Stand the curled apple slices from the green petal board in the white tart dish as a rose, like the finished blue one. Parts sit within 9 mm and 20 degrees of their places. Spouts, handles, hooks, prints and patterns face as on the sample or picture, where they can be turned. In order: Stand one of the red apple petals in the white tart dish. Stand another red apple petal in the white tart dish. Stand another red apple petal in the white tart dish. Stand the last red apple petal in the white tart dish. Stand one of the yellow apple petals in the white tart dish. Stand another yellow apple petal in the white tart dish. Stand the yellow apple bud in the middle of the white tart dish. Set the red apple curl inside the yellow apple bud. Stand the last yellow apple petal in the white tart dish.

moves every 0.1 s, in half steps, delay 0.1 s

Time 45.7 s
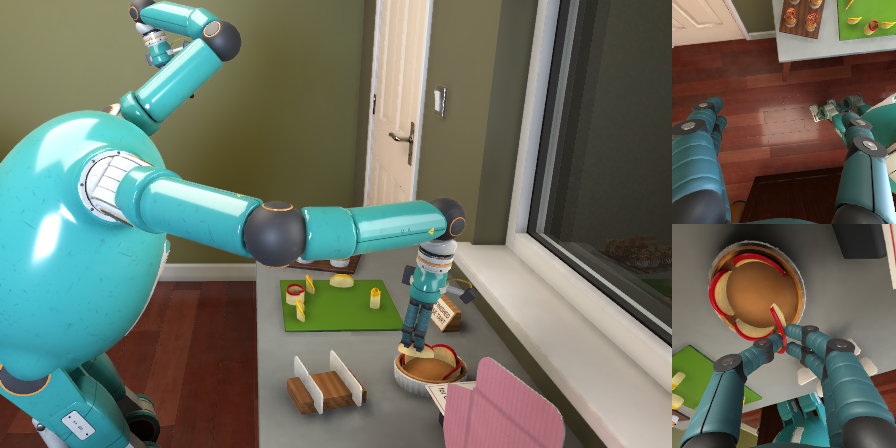C517 R543634506488599507461502408001t500491646i512509647m488509647e484573469 L399553685537593498497500400126t500575645i512426647m488426647e435513642

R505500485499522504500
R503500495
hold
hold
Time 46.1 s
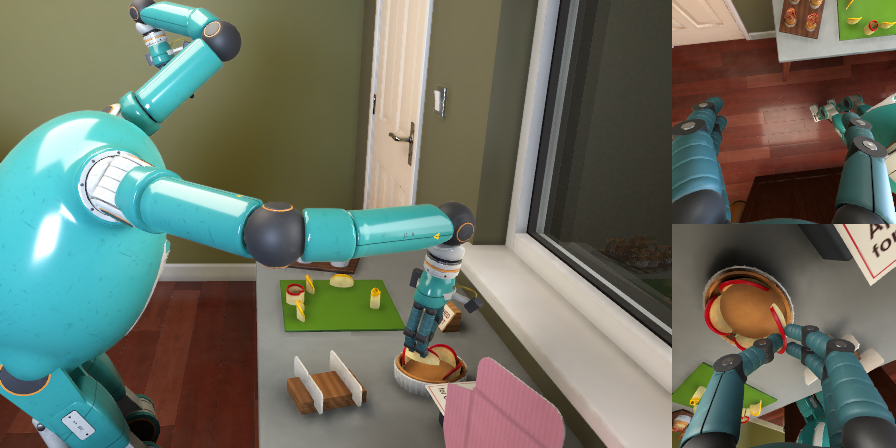C517 R545634503487599509446500416001t500491646i512509647m488509647e484573469 L399553685537593498497500400126t500575645i512426647m488426647e435513642

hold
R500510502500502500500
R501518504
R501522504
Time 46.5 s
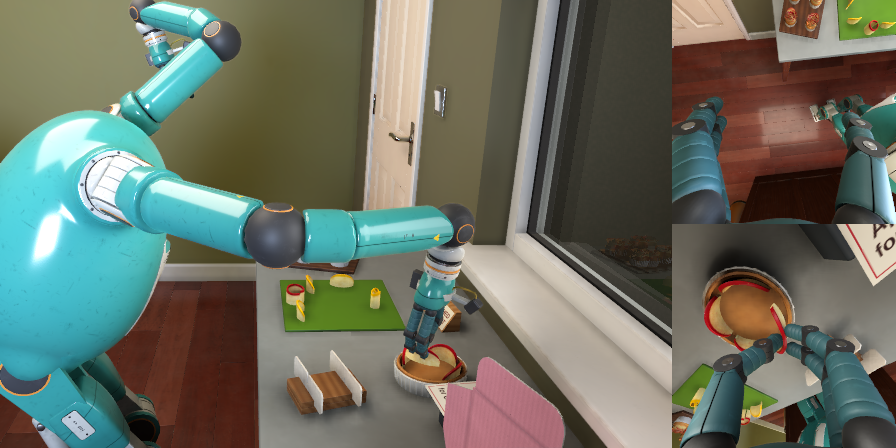C517 R545635503487599509446500416001t500491646i512509647m488509647e484574469 L399553685537593498497500400126t500575645i512426647m488426647e435513642

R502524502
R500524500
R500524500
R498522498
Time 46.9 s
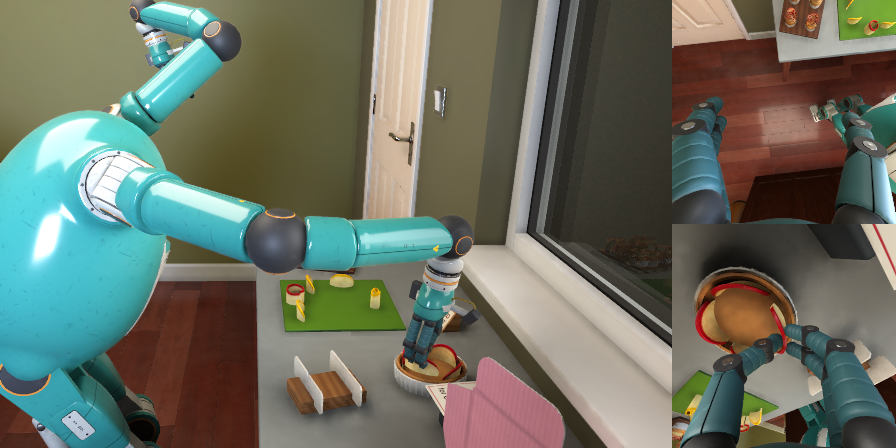C517 R545640504487599509446500416001t500491646i512509647m488509647e484576469 L399553685537593498497500400126t500575645i512426647m488426647e435513642

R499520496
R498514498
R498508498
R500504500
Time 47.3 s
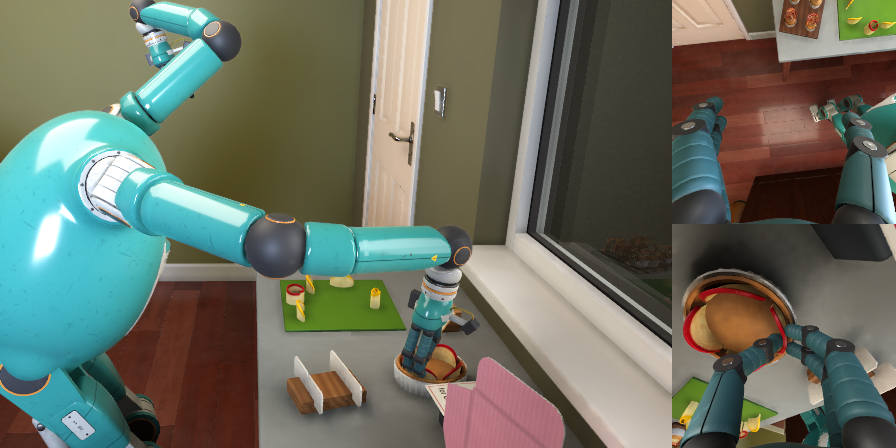C517 R545644503487599509446500416001t500491646i512509647m488509647e484578469 L399553685537593498497500400126t500575645i512426647m488426647e435513642

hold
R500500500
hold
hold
